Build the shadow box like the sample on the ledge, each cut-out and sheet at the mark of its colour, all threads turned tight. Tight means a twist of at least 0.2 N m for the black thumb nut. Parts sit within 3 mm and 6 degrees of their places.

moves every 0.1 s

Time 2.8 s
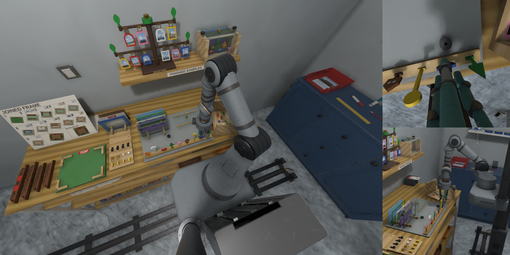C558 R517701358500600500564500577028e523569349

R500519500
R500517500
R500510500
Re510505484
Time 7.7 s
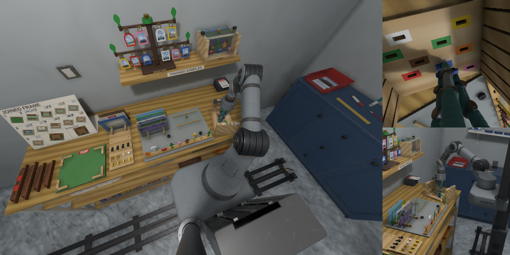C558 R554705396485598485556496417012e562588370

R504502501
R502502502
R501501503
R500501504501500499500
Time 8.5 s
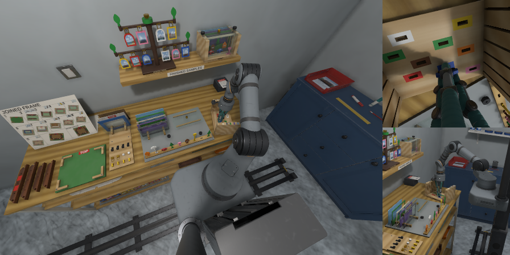C558 R554706397492599487556494417012e559587370

R500501501
hold
hold
R500502500502500497500
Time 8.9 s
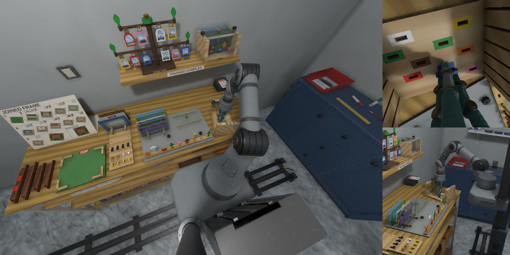C558 R554707397491599487555494417012e559587370

R499504499503501495500
R499504499505501495500
R499503499505500496510
R499502499503500498507
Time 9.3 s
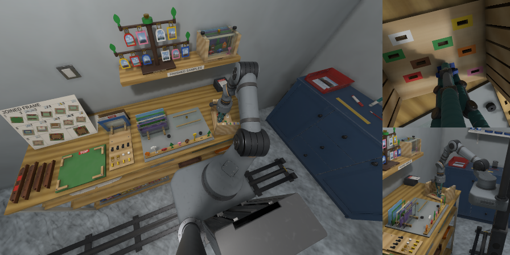C558 R554708396498600494554496416012e555585369

hold
hold
hold
hold
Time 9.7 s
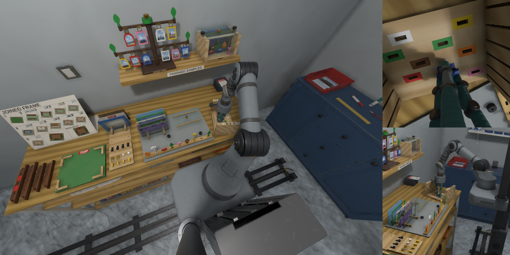C558 R553708396498600495554496416019e555585369

hold
R500487500
R500473500
R500460500
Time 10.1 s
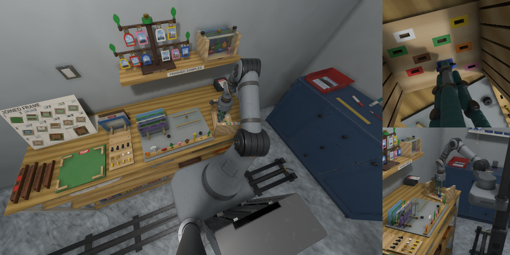C558 R553700396498600495554497416019e555580367

R499451499500499499500
R496444498500498500500
R490443494499495500509
R476452486499488500500
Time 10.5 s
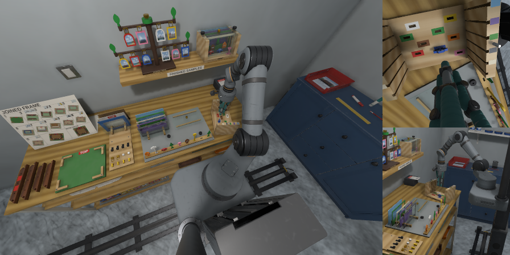C558 R550677394499600496559497419021e554564356

R462466478500481501500e481475473
R452481472500475501500e477482475
R448493468500473501500e474487479
R447499468500472501500
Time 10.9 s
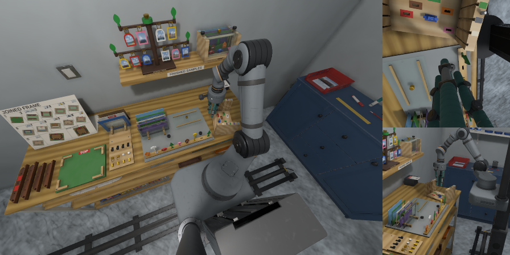C558 R530670382500600497584499446028e544555345

R447501468500472501500
R447501469500473501500
R446500468500472502500
R446500468500472502500
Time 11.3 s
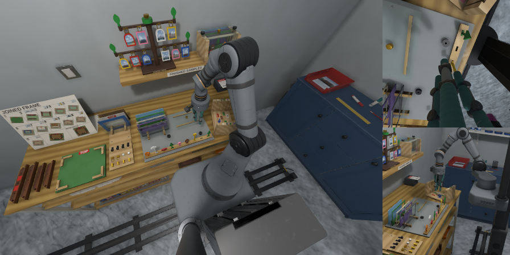C558 R507670368500600498599500486028e531552338

R446500468500472501500
R447500468500472501500
R447500468500473501500
R447500468500473501500
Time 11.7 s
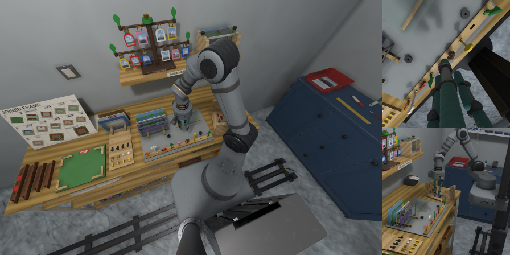C558 R484670354500600499596500527028e517551333

R446500468500472501500
R447502469500473500500
R449506470501474500500e465510487
R452518471501475501500
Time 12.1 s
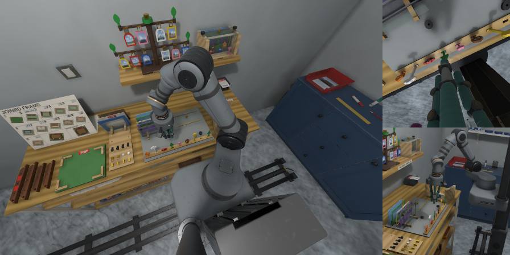C558 R462672340501600500577499563028e501553327

R460532475500479501500
R473546484499486501500
R486554493500493501500
R496548498500497501500
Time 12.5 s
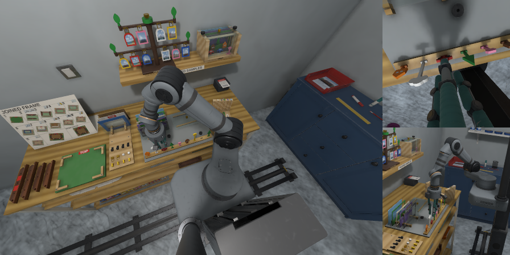C558 R452689333501600500564499577028e482566326

R500535500
R501519501
hold
hold
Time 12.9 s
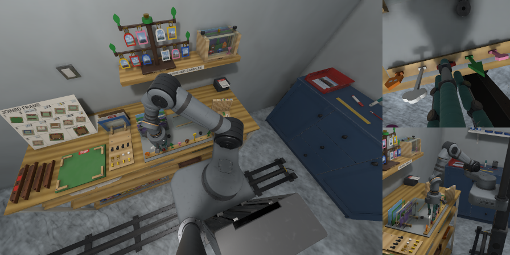C558 R451699333500600500564500577028e477573327

hold
R502508500500501501500
R502516499
R502519499
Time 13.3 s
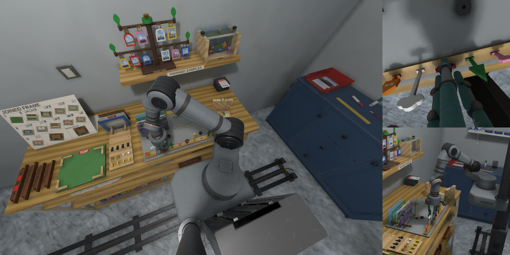C558 R452703333500600500564500576028e476575327

R500517500
R500510500
hold
hold
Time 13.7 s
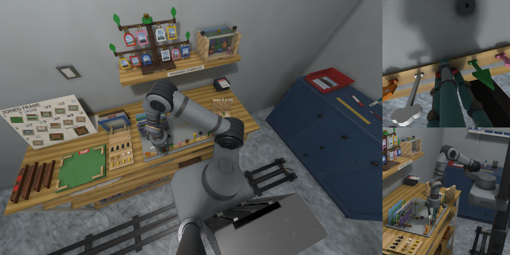C558 R452706333500600500565500576028e475579328

R500500500500500501472
R500500500
hold
hold
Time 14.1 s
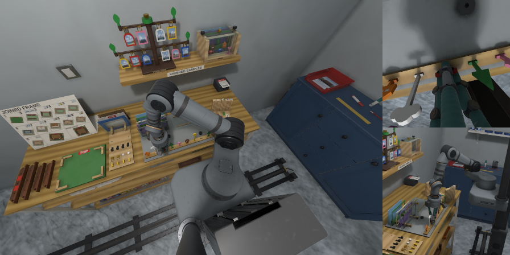C558 R452706333499600500565501576014e475578328

hold
hold
hold
hold
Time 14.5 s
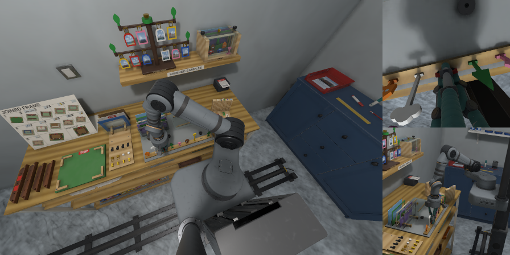C558 R452706333499600500565501576012e475578328

hold
hold
R500486500
R500470500
R500453500
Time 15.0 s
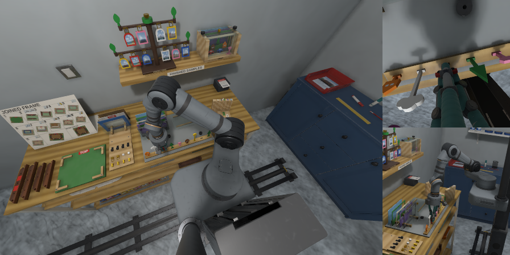C558 R452700333498600500565501576012e478573327

R502443501
R508440505500504499500
R516443512500508499500
R529454521500515500500
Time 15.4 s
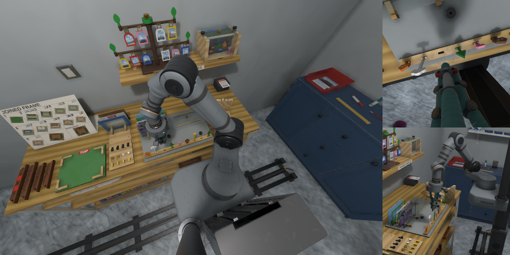C558 R455675336498600501569501573012e493556325

R540468530501521501500
R548483536501525502500
R551494537501526502500
R551499537501527502500
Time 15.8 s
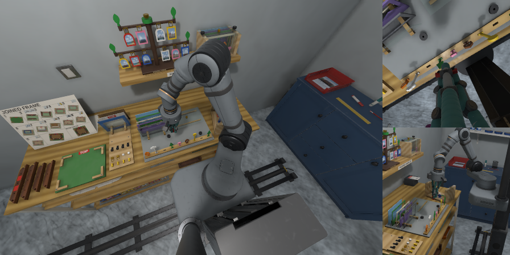C558 R471666348495600502587503549012e512549328

R550500537501527503500
R551501538501527503500e536503510
R551500538500526503500
R552500537500526504500
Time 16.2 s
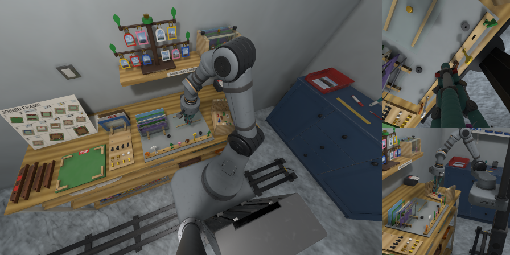C558 R496666366492600505600508506012e528550333

R550500538501527504500
R550500538500527503500
R551500538499527504500
R551500538500526504500
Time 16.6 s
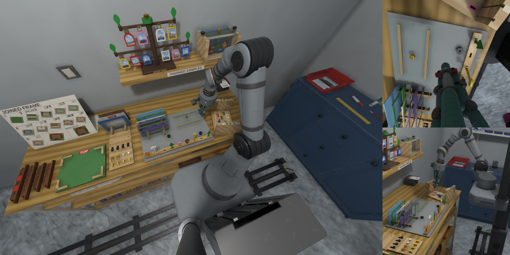C558 R515666381489599508595513471012e542552339

R551501537500526504500
R551501538499527504500
R550503538499526505500
R547512536499524505500
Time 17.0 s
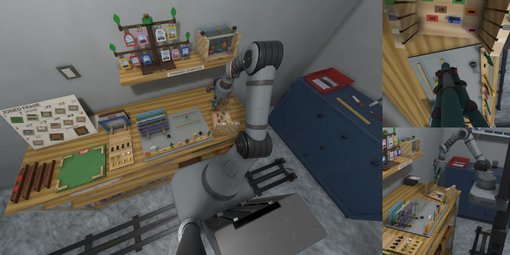C558 R540667400484598511571519432012e554557347

R542525533499522504500
R528541525500515502500
R514554517501508501500e512539524
R504557510
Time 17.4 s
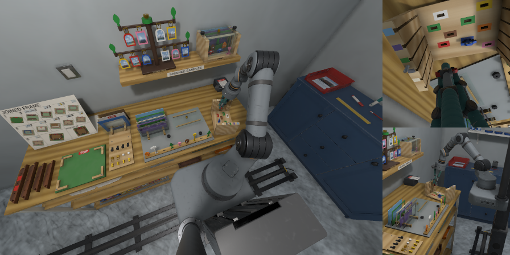C558 R553683411482598513552520417012e563571358

R500553504501501500500
R499542502
R498531500
R498516499
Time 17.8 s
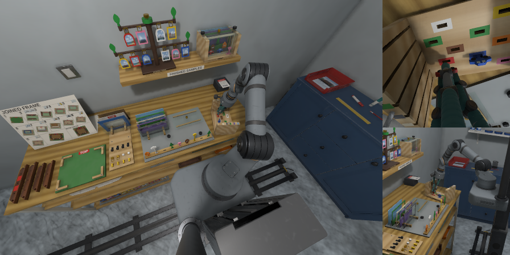C558 R554702412482598513551521417012e564585365

R499505499
hold
hold
hold
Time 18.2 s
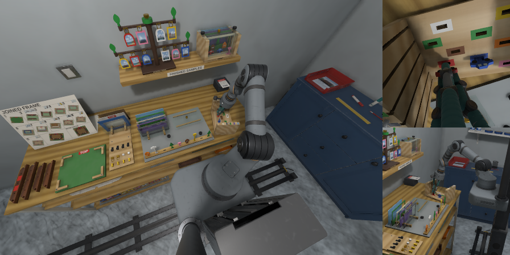C558 R554703413483597514551521417012e564585366

hold
R499500500501500499500
R498500500
R498501500
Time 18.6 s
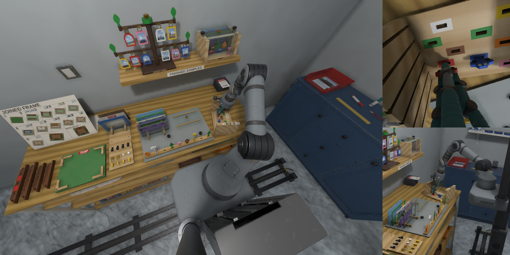C558 R553704412483598515551521417012e563585366

R500502500
R501502500
R501502500
R501501500
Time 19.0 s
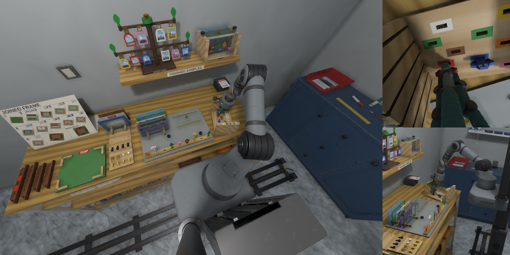C558 R553704412483598515552521417012e563586366

R502501501
R503501500
R503501499
R501500498
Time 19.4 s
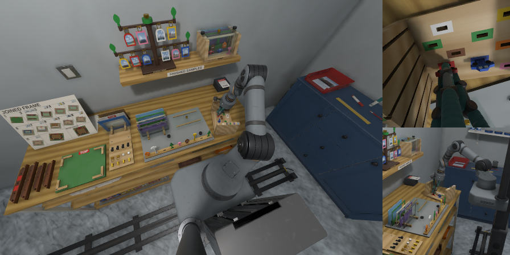C558 R554705412483597515552522417012e564586366

R501500497500500500500
R500501497500500499500
R499501498500500498500
R498503499499500495500
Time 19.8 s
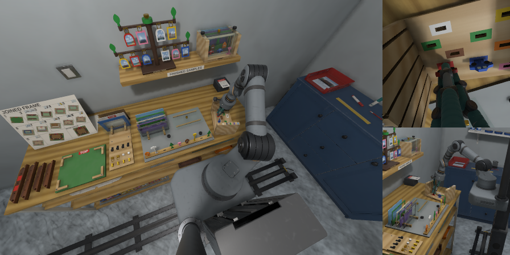C558 R554705412485598516552521417012e563585365

R498504500498500494500
hold
R499501499499500499500
R500500499
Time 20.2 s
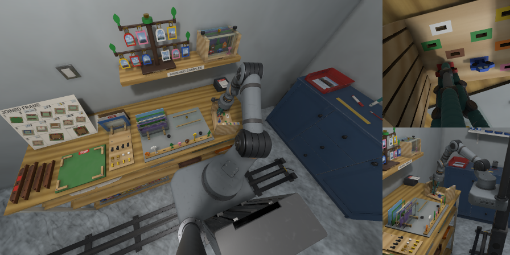C558 R554706412490599514553517417012e560585367

hold
R500500499499500500500
R499501500498500498500
R498503500497500495500
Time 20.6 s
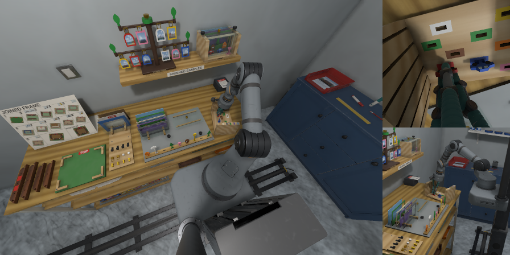C558 R553706412491599513553516417012e559585368

R497504501496499494500
R497504501495499495510
R499502501497500497507
hold
